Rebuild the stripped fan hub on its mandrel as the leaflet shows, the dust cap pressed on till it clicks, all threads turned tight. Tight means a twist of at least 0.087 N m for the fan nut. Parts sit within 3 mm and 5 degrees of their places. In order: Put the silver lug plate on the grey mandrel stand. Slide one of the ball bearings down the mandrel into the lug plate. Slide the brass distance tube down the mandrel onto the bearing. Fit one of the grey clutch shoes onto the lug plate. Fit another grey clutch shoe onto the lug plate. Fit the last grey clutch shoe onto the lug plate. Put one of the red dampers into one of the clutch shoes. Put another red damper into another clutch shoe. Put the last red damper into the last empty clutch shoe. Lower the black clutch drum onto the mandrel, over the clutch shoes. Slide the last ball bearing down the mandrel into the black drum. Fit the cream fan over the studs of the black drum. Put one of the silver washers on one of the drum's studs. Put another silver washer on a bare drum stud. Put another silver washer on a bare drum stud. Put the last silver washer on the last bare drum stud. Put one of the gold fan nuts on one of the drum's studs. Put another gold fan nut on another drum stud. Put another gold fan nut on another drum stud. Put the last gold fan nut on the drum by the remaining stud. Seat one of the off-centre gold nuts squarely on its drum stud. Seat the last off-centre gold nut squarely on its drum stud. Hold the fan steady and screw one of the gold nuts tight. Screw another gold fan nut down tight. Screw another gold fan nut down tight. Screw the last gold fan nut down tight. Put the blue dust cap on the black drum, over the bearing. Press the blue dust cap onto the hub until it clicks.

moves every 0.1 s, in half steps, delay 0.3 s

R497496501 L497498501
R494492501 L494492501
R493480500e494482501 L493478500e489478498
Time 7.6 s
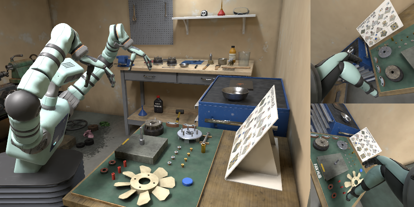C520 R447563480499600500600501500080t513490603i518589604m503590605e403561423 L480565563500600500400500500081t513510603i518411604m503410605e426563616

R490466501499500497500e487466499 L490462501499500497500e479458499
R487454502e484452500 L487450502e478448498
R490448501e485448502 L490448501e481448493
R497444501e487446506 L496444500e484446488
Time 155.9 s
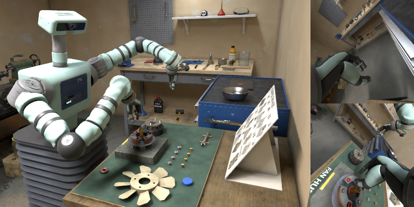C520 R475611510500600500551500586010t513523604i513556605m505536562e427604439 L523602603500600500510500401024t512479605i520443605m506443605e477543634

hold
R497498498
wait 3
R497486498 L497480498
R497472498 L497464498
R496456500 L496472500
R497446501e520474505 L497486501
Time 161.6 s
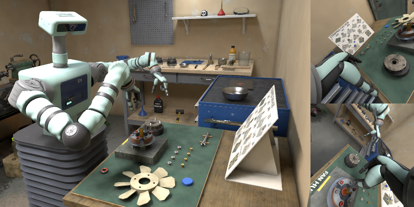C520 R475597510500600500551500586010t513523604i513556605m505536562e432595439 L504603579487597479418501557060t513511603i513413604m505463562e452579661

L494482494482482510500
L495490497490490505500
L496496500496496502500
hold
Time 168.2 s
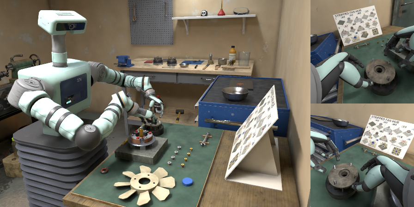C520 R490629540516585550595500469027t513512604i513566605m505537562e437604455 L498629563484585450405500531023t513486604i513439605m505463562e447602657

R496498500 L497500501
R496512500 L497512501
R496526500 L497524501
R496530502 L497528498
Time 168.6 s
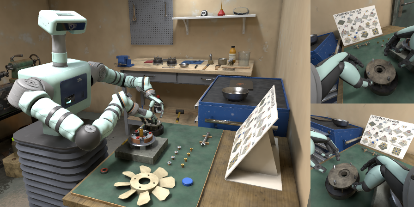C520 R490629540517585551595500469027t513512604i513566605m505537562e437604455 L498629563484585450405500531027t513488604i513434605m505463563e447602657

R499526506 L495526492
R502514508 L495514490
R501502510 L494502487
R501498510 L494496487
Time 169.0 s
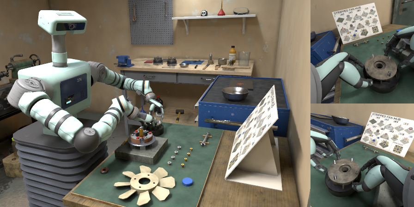C520 R490635541516585551595500469027t513512604i513566605m505537562e435607456 L498635563484585450405500531027t513488604i513434605m505463563e445605657

R501496510 L493496489
hold
R499496502 L498496496
hold
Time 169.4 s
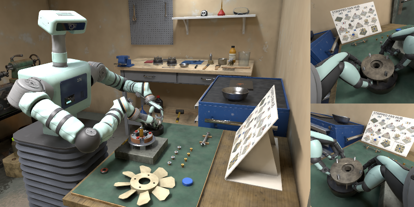C520 R491637543516585551595500469027t513512604i513566605m505537562e435608458 L497636561484585450405500531027t513488604i513434605m505463563e445608655

L497496498
Ri500500501
hold
R497494501
R497488501t502500500 L497488498
R497478501i501498500 L497478498
R497464498e513480498 L497464498
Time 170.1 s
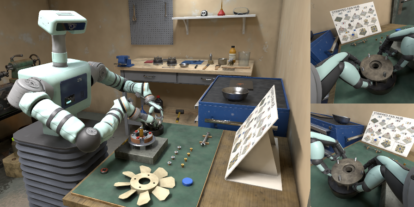C520 R491636544517585551595500469028t512512604i512568606m505537562e436608459 L497636560484585450405500531028t512488604i513433605m505463563e446608654

R495454497t503501501 L496452495t502499501
R493440489 L494440487500502500500
R492430479500502500500 L491430476i501501500
R488430462t503502500i501498499 L488430462t503498500e553474479
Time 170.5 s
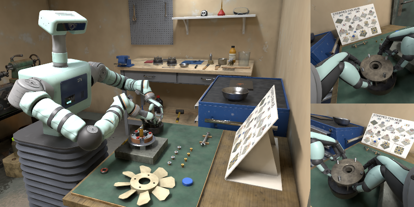C520 R491631544517585551595500469028t512511604i512567606m505537562e437606459 L497631560484585450405500531028t511489604i512433605m505463563e447606655

R483434447500502500500 L484436446500502500500i501502500e564482464
R480444436500502500500t501503499i500496499 L481444432500504500500t502497499i500504499m500500499e573488451
R477452430500502500500t501507499i501492500m500500498 L480452429500504500500t502493499i501508499m500500498e573494439
R477456427500504500500t501508499i501492500m500500497 L479454426m500500497e571496431
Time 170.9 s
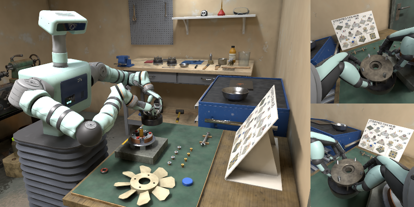C520 R490618537517585550595500468028t512511605i513567605m505537562e438600455 L495618554483585450405500532028t511489605i513432605m505463563e456599653

R477456427i501494500 L479456426498504499500i501506500m500500497e567494421
R476456429500502500500t502505500m500500497 L479456426t502496500i500503500m500500497e564490419
R477458430500504500500t502503500 L478456425500504500500t502497500i500502500m500500497e561486416
R478456428t502502500i501497500 L478456425t503498500i501501500m500500499
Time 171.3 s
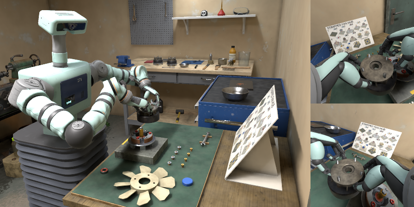C520 R486608522519584550594500466024t511514604i513564605m505537560e434595442 L492608538482585450406500534025t511487604i513436605m505463560e472597640

R477460427499502502500t502502500 L479462426500502500500t503499500i501501500
R478482433m500500501 L481482432498502499500i501501500m500500502
R481504444498502499500t502501500i500498500m500500502 L482504442498504499500
R488518467 L487518464t503499500m500500502
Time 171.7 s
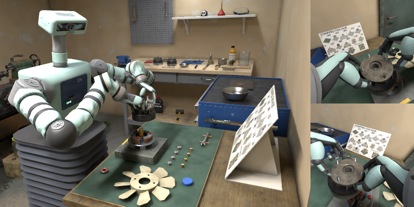C520 R481600506520584550593500464024t511514604i512564605m505537558e425588429 L488600522481585451407500536026t510487604i512435605m505463558e486593622

R493524489500502500500m500500502 L494522487i500501500
R498516499 L498516499m500500501
R498506503 L498506503m500500501
Rm500500501
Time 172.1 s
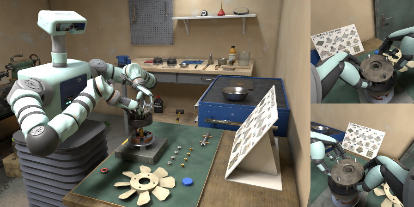C520 R478602495520585549593499463024t510513604i512564605m505537559e414588421 L485602511480585451408500538027t510488604i512435605m505463560e490594608

Ri501498500 Lm500500501
L497496501i501501500
hold
R499496502
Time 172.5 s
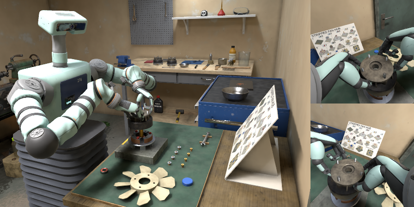C520 R478604495521585549593500462024t510513604i512564605m505536561e413590420 L485604511480585451408500538027t510488604i512435605m505463561e489596608

R499496502500498500500 L499498502500498500500
R502498501500496500500 L499498502500496500500
Rt502501500 L499498502500496500500
R500498500500498500500 L497498501
R499502502 L497502501500498500500
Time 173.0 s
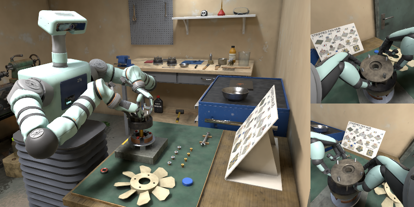C520 R478604495520585549593500463024t511513604i512564605m505536561e413591420 L485604511480585451407500538027t510488604i512434605m505463561e489596608

R498508503500498500500 L499508502
R498510503 L499510502
R499512502 L496514502
R496524502 L496524502
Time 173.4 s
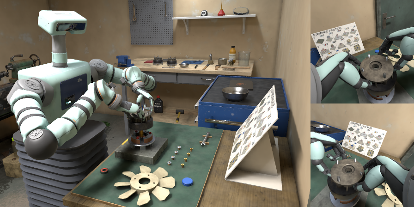C520 R479605495519585550593500464025t510513604i512564605m505536561e412591420 L485605511481585451407500536027t510488604i512434605m505463561e489596608

R496534502t503500500i501501500 L497534501e482536506
R498540503t503501500i501498500 L499538502e480540506
R498540503 L499540502
R497530501 L497530501
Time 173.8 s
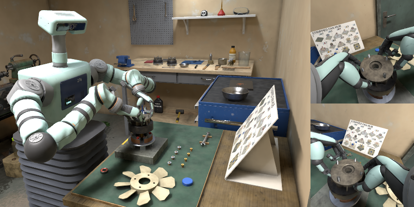C520 R479609495519585550594500465025t510513604i512564606m505536561e411595421 L485609511481585451407500536027t510488604i512434605m505463561e487600609

R496518502 L496518502
R498512503 L498512503
R498510503 L499510502
hold
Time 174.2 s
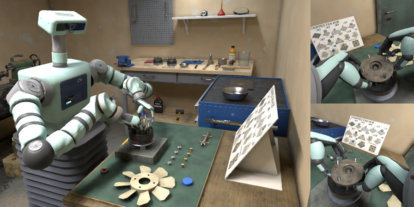C520 R479618495519585550594500465025t511513604i512565606m505536561e407601422 L485618511481585451407500536027t510488604i512434605m505463561e483607610

R498498503 L499500502
R499498502
hold
hold
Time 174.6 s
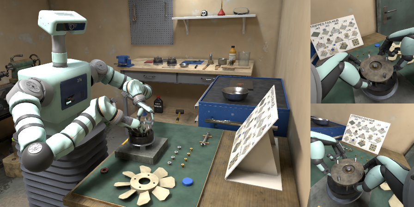C520 R479621495519585550594500465025t511513604i512564606m505536561e407603422 L485620511481585451407500536027t511488604i512434605m505463561e482609611

R495498490t501501500i500499500m500500501 L503500514t501500500i500501500
R491494480t501500500i500501500 L507498523t499500500i499500500
R492482483t501498500i500504500m500500501 L506484520t499501500i500498500
R494468491t500497500i500505500 L503468511t499502500i500497500
R497456498 L500454504t501502500
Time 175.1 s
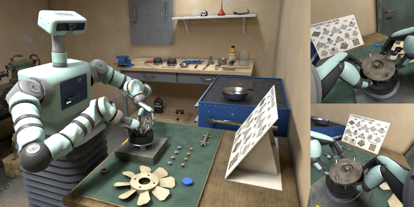C520 R478621493519585550594500465024t512513604i513563606m505536561e406603421 L486621513481585451406500535027t513488604i513435605m505463561e482609612

R498450499t500498500 L499450502i500498500m500500501
R497464501 L499464502
R497482501 L499482502
hold
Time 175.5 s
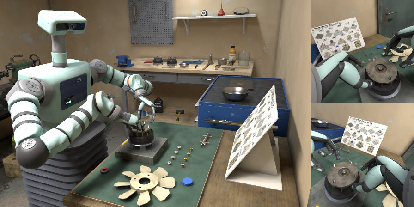C520 R478613491519585550594500465029t512511604i513568606m505536562e405598419 L487613515481585451406500535029t512490604i512432605m505463561e484604614

hold
R499498502
hold
Lt501500500
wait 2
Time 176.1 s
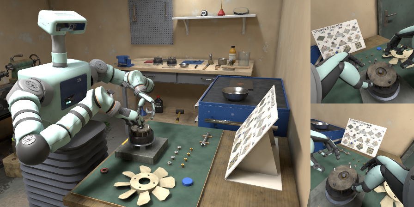C520 R478610491519585550594500465030t512510604i513568606m505536562e407595418 L487610515481585451406500535030t513490604i512432605m505463562e486601613

R498496503
hold
L499498502
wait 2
Ri500501500m500500501
Rt500495501i502506501m499501510
Rt500488501i504511501m499509527
Rt500483499i505517499m499533539
Rt500485498i505512499m501550532
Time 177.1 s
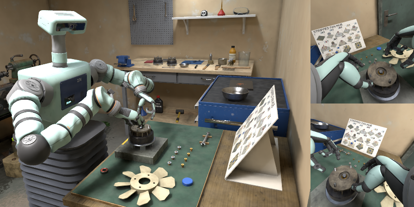C520 R478610492519585550594500465030t512510604i513569606m505536562e407595419 L487610515481585451406500535030t513490604i512432605m505463562e486601613

Ri504509498m501539516
Rm501526503
hold
hold
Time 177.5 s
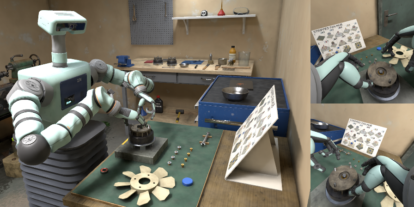C520 R478610492519585550594500465067t512495604i518585606m504563603e407595419 L487610515481585451406500535030t513490604i512432605m505463562e486601613

hold
hold
hold
R490504494494492501500t500510502i500495501m500495500 L503490511506506499500
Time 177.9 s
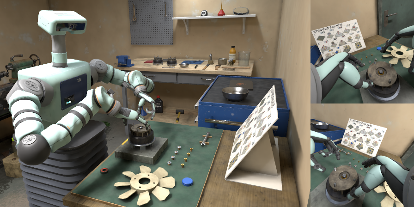C520 R478610492519585550594500465080t512490603i520589605m505589606e407595419 L487610515481585451406500535030t513490604i512432605m505463562e486601613

R479510485489482503500t500516502i500489501m500489500 L508484521512514496500
R471512478486474503500t500515501i500488501m500489500 L510482530517522492500
R466516475483470504500t500511500i500492499m500489500 L513478536519526488500
R465520474482468503500t500508500i500493499m500488500 L514476539519528488500
R465518474482466503500t500505500i500492500m500490500 L514476539519528488500
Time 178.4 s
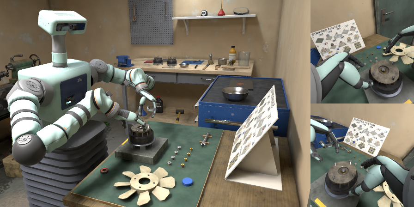C520 R475612489513587547596499474068t512501605i520580607m505582606e404594417 L488609518480588457409500542030t513490604i512432605m505463562e486598615

R463518473482466503500i500496500m500495500 L514476539520526486500
R463518473481468500500t500499500i501500500m500500499 L514478539518526485500
R465520474482468498500t500504499i500500499m500498499 L514478539519528484500
R464520475482468498500t500500499i500498500m500499500 L514478539518528483500
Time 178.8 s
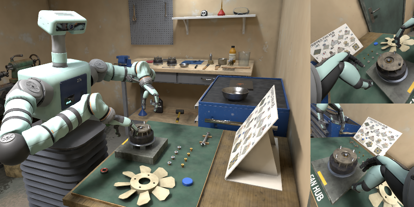C520 R467617483501593536600499499047t512510605i520570606m505569606e395590413 L492604527482595475420500560030t513490604i512432605m505463562e487589622

R462518474480466497500t500502500i500498500m500498500 L512478538516526482500e493486519
R463518473482466496500t500499500i500498500 L512484538515526483500
R463520473483468494500 L509500531513520487500
R462520474483468494500e458494495 L505514522509514489500
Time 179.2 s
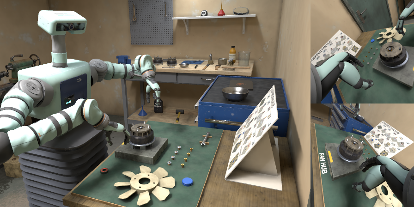C520 R459622476495597522597499524044t512512604i520569605m505568605e386587410 L495600536491599491435501576030t513490604i512432605m505463562e485582627

R462524474483466494500 L502514513
R464530475485468493500m500501500 L500506504501502498500
R472540481490476494500
R481546488493486496500
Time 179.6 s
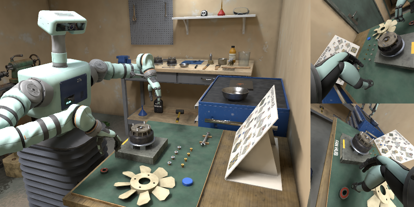C520 R451627469496600508588499548043t512511604i520568605m505567605e376585408 L498601542500600500446500584030t513490604i512432605m505463562e483582632

R490532496497494498500
R497512501
hold
hold
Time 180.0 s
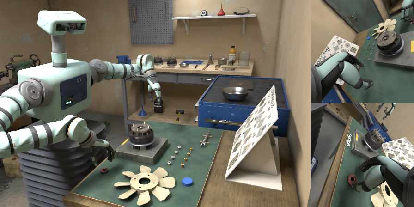C520 R445636465500600501579500561044t512511604i520568605m505568605e368586408 L498602542500600500446500584030t513490604i512432605m505463562e483583632

hold
R498518499
R498536499
R499532502
R499520502
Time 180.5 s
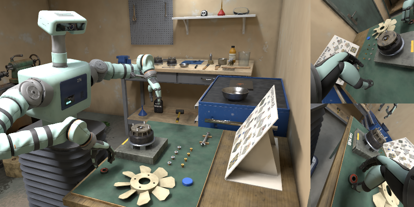C520 R446637466500600501579500561044t512511604i520568605m505568605e368587409 L498602542500600500446500584030t513490604i512432605m505463562e483583632

R499510502
hold
hold
hold
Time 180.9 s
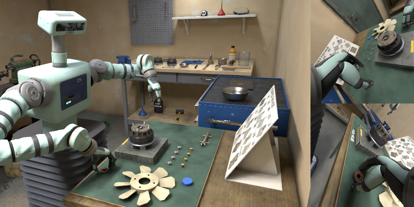C520 R446644465500600501579500561044t512511604i520568605m505568605e368592410 L498602542500600500446500584030t513490604i512432605m505463562e483583632

Rt500505500i500495500m500495500
hold
hold
Rt500505500i500495500m500496500
Ri500495500m500496500
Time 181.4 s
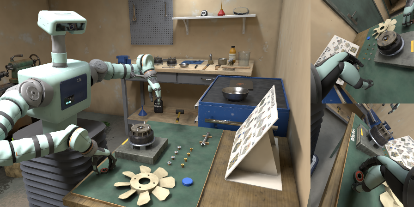C520 R446645465500600500579500561043t512511604i520567605m505567605e368592410 L498602542500600500446500584030t513490604i512432605m505463562e483583632

Ri500495500m500496500
Rt501505500i500495500m500496500
Rt501506500i500495500m500496500
Ri500495500m500496500
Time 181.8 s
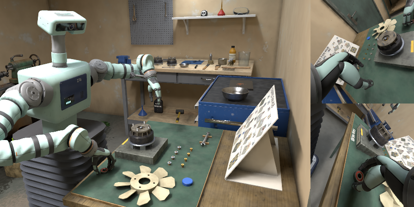C520 R446645465500600500579500561036t512513605i520561605m505561605e368592410 L498602542500600500446500584030t513490604i512432605m505463562e483583632

R497500501t500506500i500494500m500496500
Rt500507500i500494500m500495500
Rt500502500m500501500
Rt501508499i499495499m500498499
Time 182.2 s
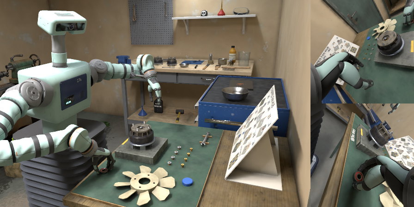C520 R446645465500600500579500561029t512515605i520557606m505557605e368592410 L498602542500600500446500584030t513490604i512432605m505463562e483583632

Rt501515496i499493497m500495497
Rt502520495i498491497m500492497
Rt501518495
R497494501t501518496i498488497m500491497
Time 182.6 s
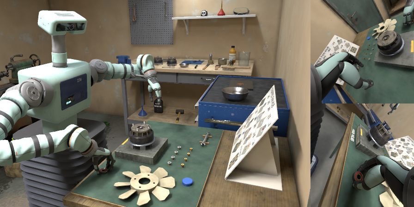C520 R446645465500600501579499561027t513516605i520555606m505556605e368592410 L498602542500600500446500584030t513490604i512432605m505463562e483583632

R497480501
R502456504
R508432510498502499500
R519420523498504499500
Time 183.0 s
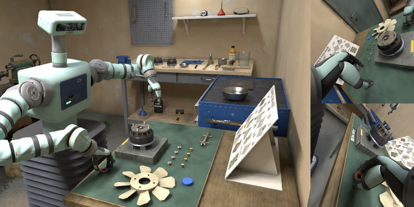C520 R446644465500600501579500561025t513518605i520556606m505556605e368592410 L498602542500600500446500584030t513490604i512432605m505463562e483583632

R534420540500508500500
R548426553502510501500
R557434561500512500500
R561442565500514500500
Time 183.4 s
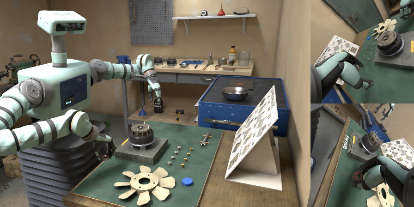C520 R449629469500600500581500559025t512517605i520555606m505555605e372585408 L498602542500600500446500584030t513490604i512432605m505463562e483583632

R561444568501514498500
R560444567501512498500
R558442566501512498500e603476549
R560456567501514498500e595480556
